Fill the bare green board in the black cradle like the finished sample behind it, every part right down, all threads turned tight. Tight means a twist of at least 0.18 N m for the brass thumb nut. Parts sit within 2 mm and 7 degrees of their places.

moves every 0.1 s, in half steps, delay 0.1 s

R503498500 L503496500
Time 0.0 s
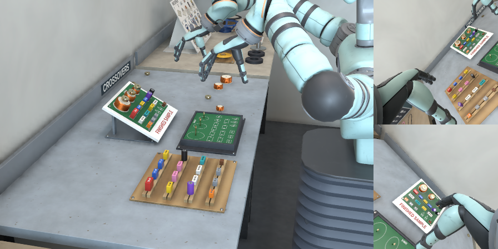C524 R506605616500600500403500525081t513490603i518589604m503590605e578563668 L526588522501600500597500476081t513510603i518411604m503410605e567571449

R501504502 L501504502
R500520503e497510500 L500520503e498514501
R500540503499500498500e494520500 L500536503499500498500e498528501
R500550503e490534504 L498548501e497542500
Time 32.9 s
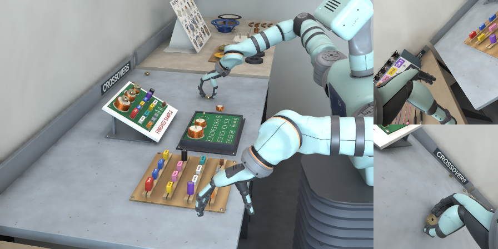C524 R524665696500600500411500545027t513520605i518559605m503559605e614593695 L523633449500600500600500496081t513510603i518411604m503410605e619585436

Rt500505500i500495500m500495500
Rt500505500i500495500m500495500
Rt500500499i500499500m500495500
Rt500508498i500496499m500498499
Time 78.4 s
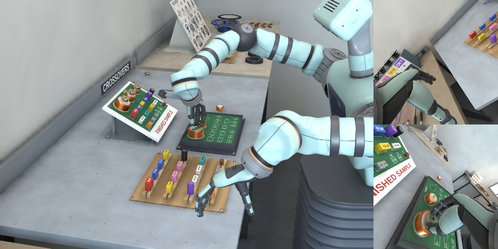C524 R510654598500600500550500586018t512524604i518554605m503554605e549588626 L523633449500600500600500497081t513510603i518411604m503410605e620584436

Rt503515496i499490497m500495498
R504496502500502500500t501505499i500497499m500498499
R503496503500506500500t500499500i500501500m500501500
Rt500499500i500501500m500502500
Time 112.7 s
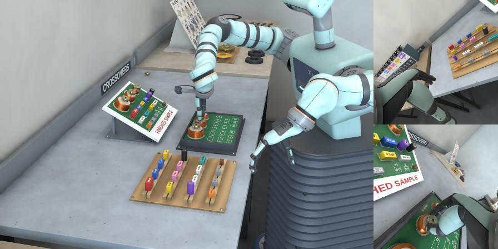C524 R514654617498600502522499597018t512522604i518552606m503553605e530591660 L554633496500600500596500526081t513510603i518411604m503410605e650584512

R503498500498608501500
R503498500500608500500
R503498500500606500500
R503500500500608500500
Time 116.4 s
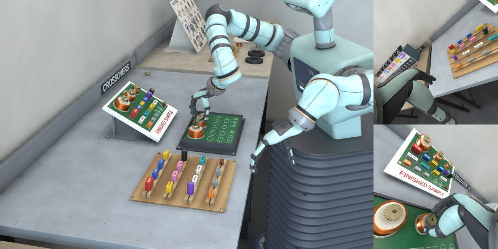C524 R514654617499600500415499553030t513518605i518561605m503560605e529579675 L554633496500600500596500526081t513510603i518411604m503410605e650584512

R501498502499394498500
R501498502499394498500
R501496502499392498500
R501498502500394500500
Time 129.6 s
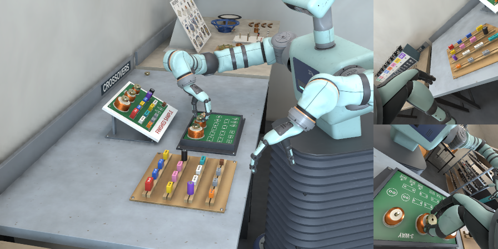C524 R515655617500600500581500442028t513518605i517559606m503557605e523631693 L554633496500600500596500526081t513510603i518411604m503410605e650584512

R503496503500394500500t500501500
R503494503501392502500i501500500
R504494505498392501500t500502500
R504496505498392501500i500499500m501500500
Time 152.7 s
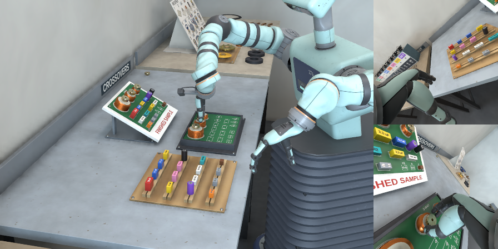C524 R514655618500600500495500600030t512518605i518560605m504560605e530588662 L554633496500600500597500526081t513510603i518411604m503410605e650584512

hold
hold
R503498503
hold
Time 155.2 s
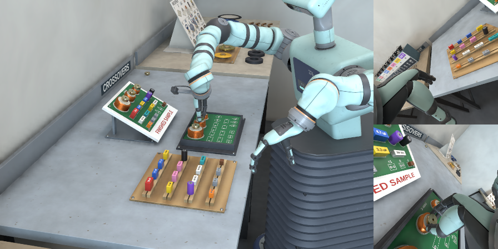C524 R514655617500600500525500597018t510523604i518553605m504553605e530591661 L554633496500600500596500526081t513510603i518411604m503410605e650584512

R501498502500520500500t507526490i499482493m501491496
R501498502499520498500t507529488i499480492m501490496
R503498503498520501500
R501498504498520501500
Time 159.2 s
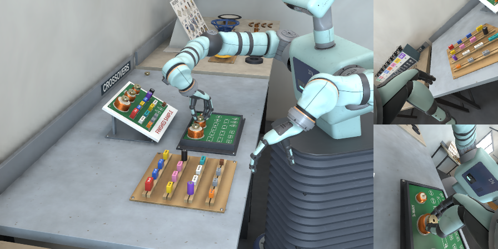C524 R514655618500600500589500546017t511523604i515552605m503553605e524605669 L554633496500600500596500526081t513510603i518411604m503410605e650584512

hold
hold
hold
R503498497500510500500
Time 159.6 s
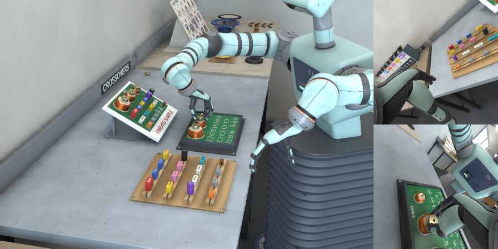C524 R514655618500600501591500541017t510523604i516552605m503553605e524606670 L554633496500600500596500526081t513510603i518411604m503410605e650584512

R504498499500518500500
R503498497498518501500
R505498496497518500500
R505498496499518498500
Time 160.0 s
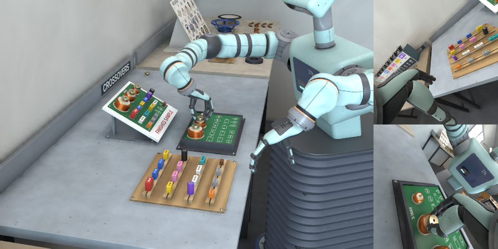C524 R514655618500600500595500531017t510523604i516552605m503553605e523608672 L554633496500600500596500526081t513510603i518411604m503410605e650584512

R503498497500518500500
hold
hold
R505498496500502500500
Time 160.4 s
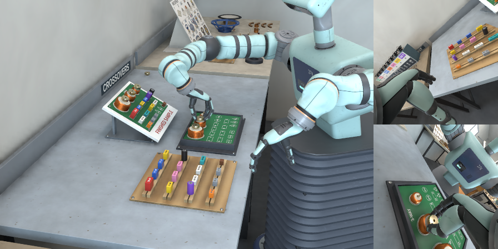C524 R514655618500600500598500522017t509523604i516552605m503553605e522610675 L554633496500600500596500526081t513510603i518411604m503410605e650584512

Rt509529488
hold
R505498496498502501500
R505498496498508501500
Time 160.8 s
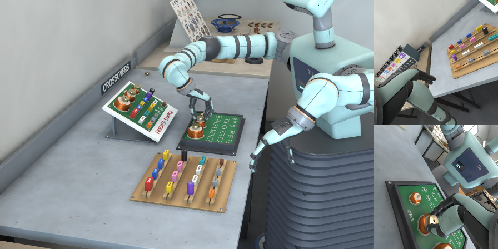C524 R514655618500600501598500521017t509523604i516552605m503553605e522610675 L554633496500600500596500526081t513510603i518411604m503410605e650584512

R503498497500516500500
R503498497499518498500
R505498496499518498500
R505498496500520500500
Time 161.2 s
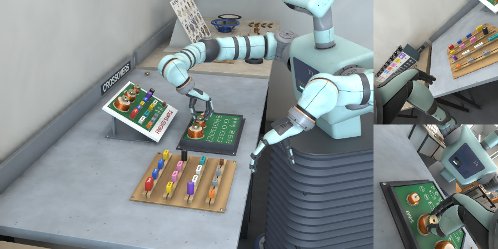C524 R515655618501600500600499510017t509522604i516552605m503553605e522613677 L554633496500600500596500526081t513510603i518411604m503410605e650584512

R502496496498518501500
R502496496498512501500
hold
hold
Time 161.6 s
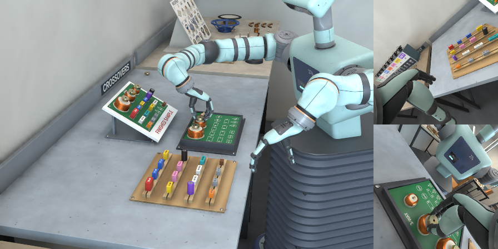C524 R515655618500600500600500502017t509523604i516552605m503553605e522615679 L554633496500600500596500526081t513510603i518411604m503410605e650584512

R503498495500508500500t511529488
R502498496500516500500
R502496496500520500500
R502496496498520501500
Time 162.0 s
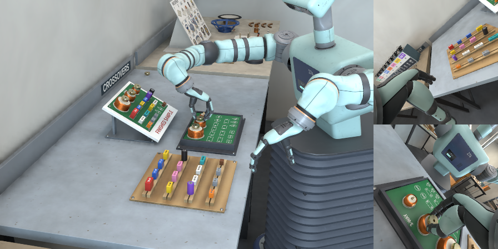C524 R515655618500600501600500493017t509523604i516552605m503553605e521617681 L554633496500600500596500526081t513510603i518411604m503410605e650584512

R502498496498518501500
R502498496500518500500
R502496496500512500500
hold
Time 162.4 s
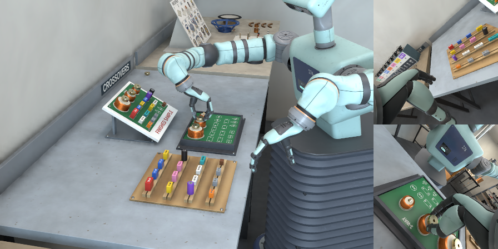C524 R515655618500600501598500483017t509523604i516552605m503553605e521619683 L554633496500600500596500526081t513510603i518411604m503410605e650584512

hold
R502498499498486501500t509523492i501486494m500492497
R503498503498470501500t503508498i501495498m500498499
R502496506500470500500t498500500i501500500m500501500
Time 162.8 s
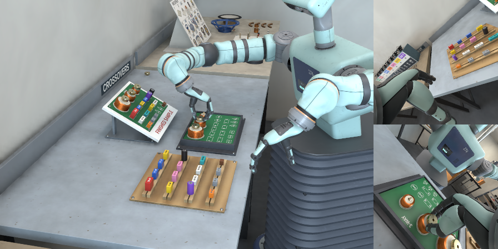C524 R515655617500600500600500494018t511522605i517553605m502552605e521617681 L554633496500600500596500526081t513510603i518411604m503410605e650584512

R501496504500474500500t498499499i499501500m500503500
R501498504500484500500t498499500i499502500m500503500
R503498503500492500500t499498500i499502500m500503500
Rt500496500i499506500m500506501
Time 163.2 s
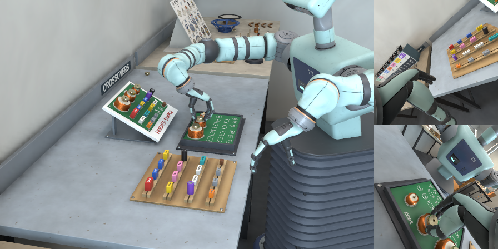C524 R515655618500600500600500506023t510520604i516555605m503555605e522614679 L554633496500600500596500526081t513510603i518411604m503410605e650584512

Rt502491500i500510500m501510501
Rt502494500i501509500
Rt502496500
Rt502500500
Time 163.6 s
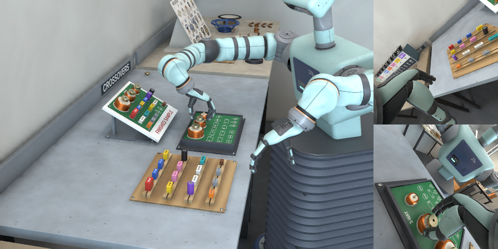C524 R515655618500600500600500507038t511513604i516564605m503564606e522614678 L554633496500600500596500526081t513510603i518411604m503410605e650584512

Ri501501500
R501496504t501500500
R499488511
R496480522
R486482547498498501500
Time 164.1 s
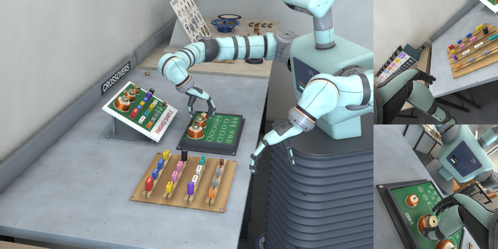C524 R514654619500600500600500507040t512513604i518565605m503565606e521613679 L554633496500600500596500526081t513510603i518411604m503410605e650584512

R474488573498494501500
R465492597500486500500
R459496611502476499500e500466558
R457498615502462499500e505456549
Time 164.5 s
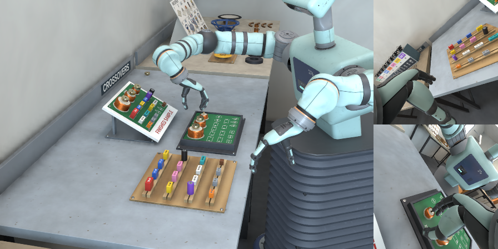C524 R508652636500600500599500515040t512513604i518565605m504565606e521608691 L554633496500600500596500526081t513510603i518411604m503410605e650584512

R457496615500448500500
R458494616501440502500
R458496616501436502500
R457496618501434502500
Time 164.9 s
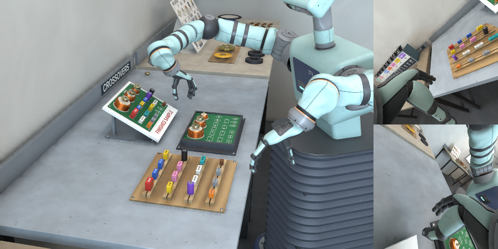C524 R498652661500600499586500551040t512513604i518565605m504565606e523597701 L554633496500600500596500526081t513510603i518411604m503410605e650584512

R455498619503434500500
R455498619503434500500
R456496616501434502500
R456496616501434502500
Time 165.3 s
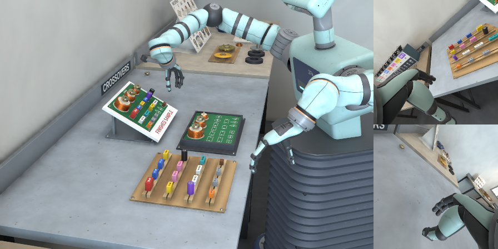C524 R487652689500600499546500589040t512513604i518565605m504565606e529586715 L554633496500600500596500526081t513510603i518411604m503410605e650584512

R457496618501434502500
R457496618501432502500
R456498616501434502500
R454498615501434502500
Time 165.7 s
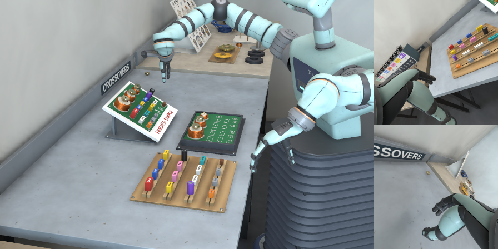C524 R478652715501600499498501600040t512513604i518565605m504565606e538585730 L554633496500600500596500526081t513510603i518411604m503410605e650584512

R456498616501434502500
R456496616500434503500
R456496616500436503500
R454496617501440504500
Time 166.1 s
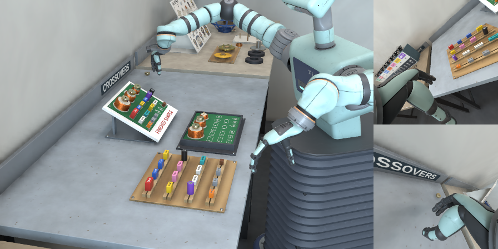C524 R469652736501600499457501590040t512513604i518565605m504565606e546587741 L554633496500600500596500526081t513510603i518411604m503410605e650584512

R456496616501448504500
R459502611500462503500
R462510600501474502500
R470524572503486503500
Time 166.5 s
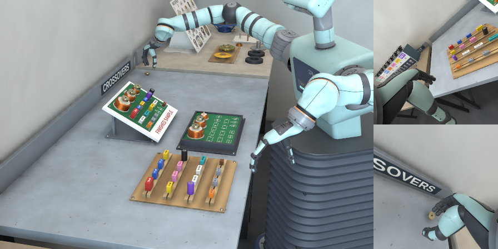C524 R459654763502600499428502569040t512513604i518565605m504565606e549594747 L554633496500600500596500526081t513510603i518411604m503410605e650584512

R482536543501494504500
R493534519
R500526506
R502512499
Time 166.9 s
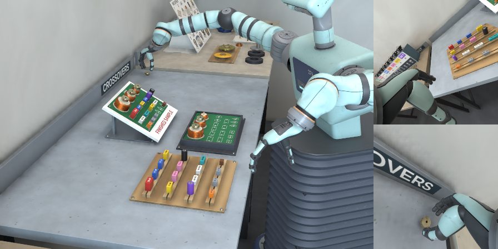C524 R456661769500600500426501567040t512513604i518565605m504565606e546598745 L554633496500600500596500526081t513510603i518411604m503410605e650584512

R502502499
hold
hold
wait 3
R503494497
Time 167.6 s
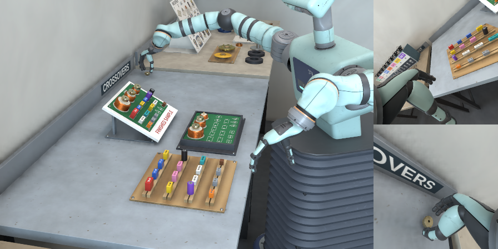C524 R456662769500600500426500567040t512513604i518565605m504565606e546599745 L554633496500600500596500526081t513510603i518411604m503410605e650584512

hold
R502496499
hold
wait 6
R503504500t500505500i500495500m500494500
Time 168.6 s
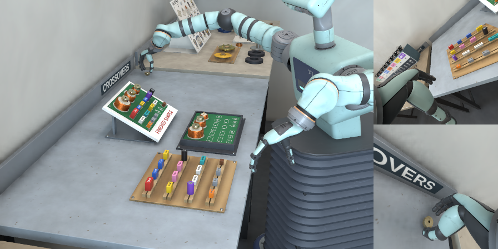C524 R456662769500600500426500567040t512513604i518565605m504565606e546599745 L554633496500600500596500526081t513510603i518411604m503410605e650584512

R506512500
R506514500t500505500i500495500m500494500
R503510500t500505500i500494500m500494500
R502504499t500504500i500494500m500494500
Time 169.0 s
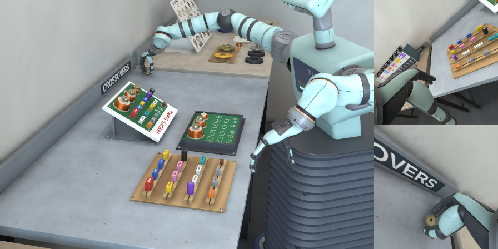C524 R457665769500600500426500567030t513518605i518560605m504559606e545600745 L554633496500600500596500526081t513510603i518411604m503410605e650584512

Rt500504500i500494500m500494500
Rt500504500i500494500m500494500
Rt500500499i500494500m500494500
Rt500504499i500497499m500498499
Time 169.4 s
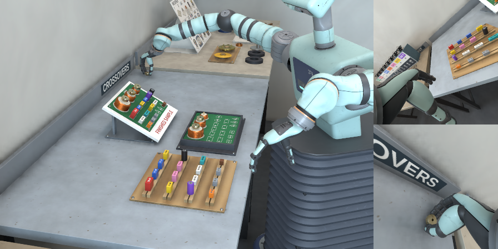C524 R456665769500600500426500567022t513520605i518555606m504554606e545600745 L554633496500600500596500526081t513510603i518411604m503410605e650584512

R503498500t501512497i500494498m500497498
Rt502521494i499491496m500496497
R503494500t502521494i499490496m500494497
R503480500t501514497i499492498m500495498
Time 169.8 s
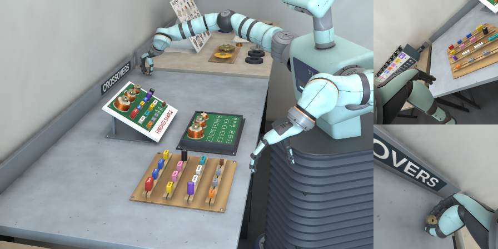C524 R457665769500600500426500567019t513521604i518553605m503553606e545600745 L554633496500600500596500526081t513510603i518411604m503410605e650584512

R503464497m500494498
R509444486
R518432469i500491497
R533446434
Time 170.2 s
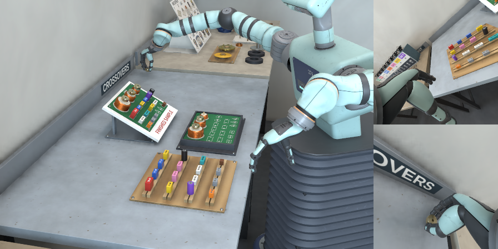C524 R458657767500600500426500567019t513522604i517553606m503553606e549595747 L554633496500600500596500526081t513510603i518411604m503410605e650584512

R546468404t501516495i500490496
R553484390t501518494i500490496m501493497
R553494387t501520494i500489496
R553498387
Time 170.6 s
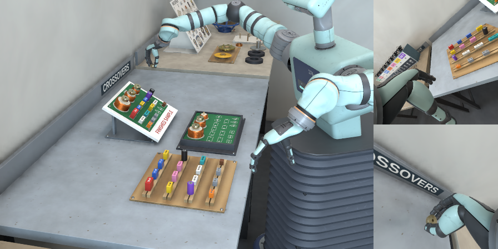C524 R467651746499600500426499567018t513522604i518552605m503553606e556591751 L554633496500600500596500526081t513510603i518411604m503410605e650584512

R554498386t501519494i499489496
R554498386e487484485
R554498386
R553498384
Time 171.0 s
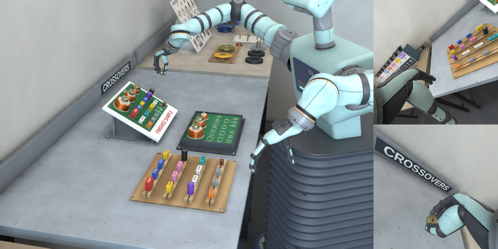C524 R476651725499600500426499567018t512522604i518552605m503553606e556589750 L554633496500600500596500526081t513510603i518411604m503410605e650584512

R553500384
R554498386
R554498386
R554500386
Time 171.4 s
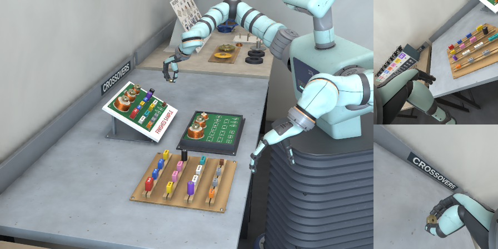C524 R489651697499600500426499567018t512522604i518552605m503553606e545585739 L554633496500600500596500526081t513510603i518411604m503410605e650584512

R554498386
R554498386
R554500386
R553500387t503519494
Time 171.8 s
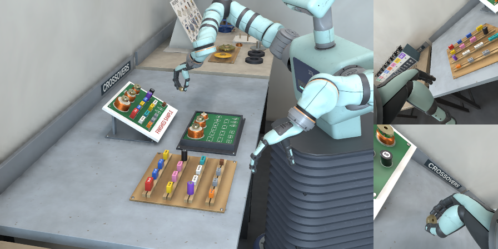C524 R499651675499600500426499567018t512522604i518552605m503553606e537582727 L554633496500600500596500526081t513510603i518411604m503410605e650584512

R554498389
R551496394
R547498402
R541500419
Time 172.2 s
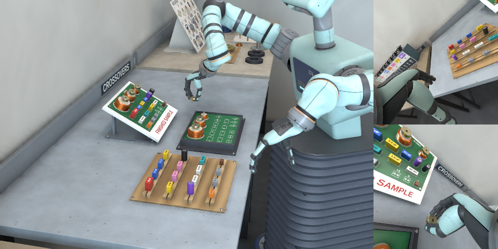C524 R510651650499600500426499567018t513522604i518552605m503553606e528581703 L554633496500600500596500526081t513510603i518411604m503410605e650584512

R531498435
R521500457
R514502474
R509500489t502516495i499491497
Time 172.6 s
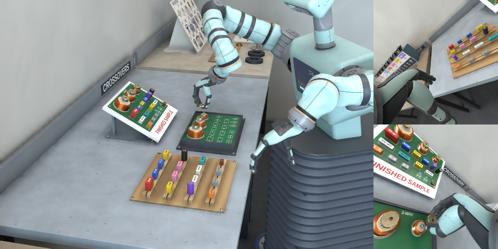C524 R517651634500600500426499567018t513522604i518552605m503553606e527581686 L554633496500600500596500526081t513510603i518411604m503410605e650584512

Rt502513497i499493498m500494498
hold
Ri499492498
Rt501514496
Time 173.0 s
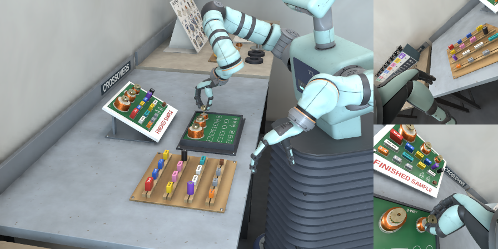C524 R518652633500600500426500567018t513522604i518553605m503553606e527581686 L554633496500600500596500526081t513510603i518411604m503410605e650584512

hold
R500498503
R500498506
hold
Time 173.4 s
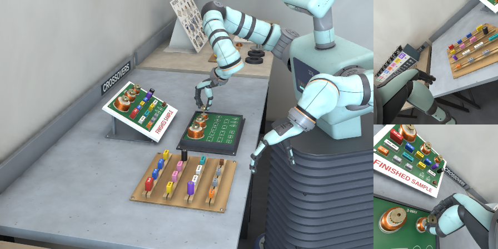C524 R517652633500600500426500567018t513522604i517553606m503553606e527581686 L554633496500600500596500526081t513510603i518411604m503410605e650584512

hold
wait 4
Rt499513496
hold
R501500502
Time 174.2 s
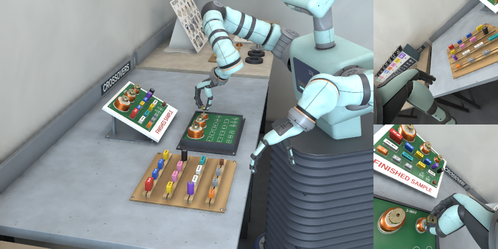C524 R517652634500600500426500567018t513522604i517553606m503553606e527581686 L554633496500600500596500526081t513510603i518411604m503410605e650584512

R501502502501500502500
R501504502
R501506502501500502500
R501508502
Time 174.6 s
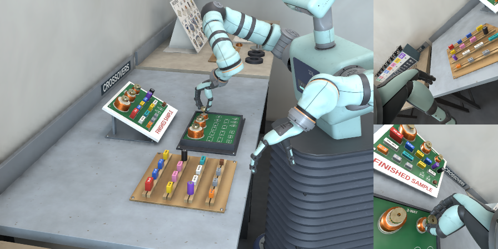C524 R517653633499600501426499567019t512522604i517553605m503553606e527582685 L554633496500600500596500526081t513510603i518411604m503410605e650584512

R501508502
R503506503
hold
Rt502515496m501494497
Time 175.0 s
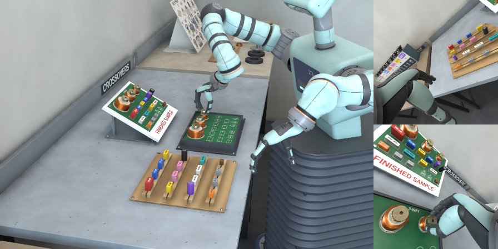C524 R517655633499600501426498567019t512522604i517553605m503553605e526583685 L554633496500600500596500526081t513510603i518411604m503410605e650584512

Rt502514496
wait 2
R501498504500540500500
R501498504500582500500
R503498503500600500500t501515496i500492497
R504498502500606500500t501517495i500491496m500493497
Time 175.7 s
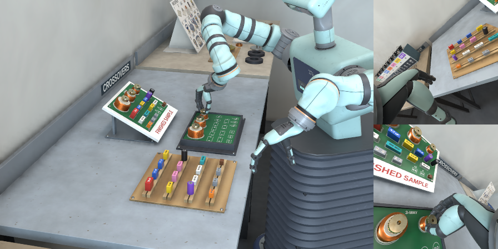C524 R517655634500600502458498591018t512522604i517553605m504553605e526586679 L554633496500600500596500526081t513510603i518411604m503410605e650584512

R504498502500608500500t502518495i500489496m500492497e488548489
R504498502500606500500t503519495
R504498502500606500500i499488496e488546516
R504498502498608501500
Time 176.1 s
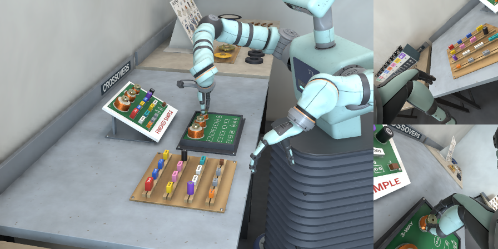C524 R518655634501600502528498596018t511523604i518553605m503553605e524594679 L554633496500600500596500526081t513510603i518411604m503410605e650584512

R504498502500608500500
R503498500500608500500
R503498500500608500500
R503498500500606500500
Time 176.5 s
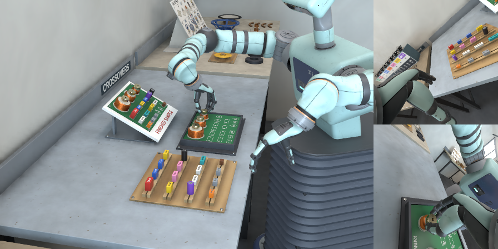C524 R518655634501600501590498544017t513523604i518554605m503553605e521608688 L554633496500600500596500526081t513510603i518411604m503410605e650584512

R503500500500602500500e515602559
R501498502500592500500
R501498502500558500500
R501498502500520500500
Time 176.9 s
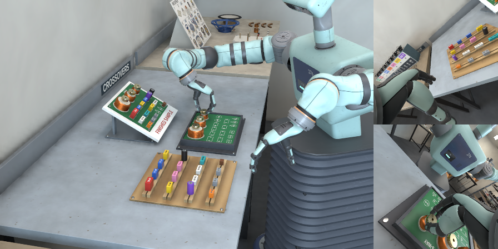C524 R518655634502600500594498466017t513523604i518553605m503553605e524631703 L554633496500600500596500526081t513510603i518411604m503410605e650584512

hold
hold
R503498500500502500500t501514496i499490497m501494498
R503498500500506500500t500505499i500497499m500498499
